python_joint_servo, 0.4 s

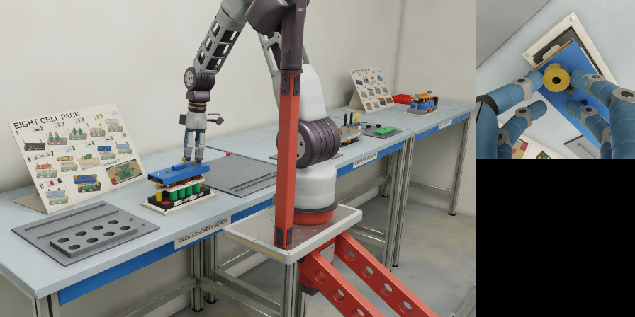R joints 4 19 123 9 36 -155, 713 -10 997, 5 9 -99, -81 59 1, 25, tips 18 -19 146, 18 21 147, -18 18 146, -18 -18 146. Torso joints 450. Base. Camera -374 989 1430, 64 -72 -29, -75 -67 1
arm.servo_j([0.073, 0.329, 2.149, 0.153, 0.624, -2.710])
arm.gripper.move(0.025)
arm.move_thumb(0.018, -0.019, 0.146)
arm.move_index(0.018, 0.021, 0.147)
arm.move_middle(-0.018, 0.018, 0.146)
arm.move_ring(-0.018, -0.018, 0.146)
torso.move(0.450)
base.move(0.000, 0.000, 0.000)

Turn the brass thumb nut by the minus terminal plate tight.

arm.servo_j([0.065, 0.322, 2.161, 0.061, 0.570, -1.938])
arm.gripper.move(0.007)
arm.move_thumb(0.018, -0.005, 0.140)
arm.move_index(0.018, -0.002, 0.137)
arm.move_middle(-0.018, -0.002, 0.138)
arm.move_ring(-0.018, 0.002, 0.138)
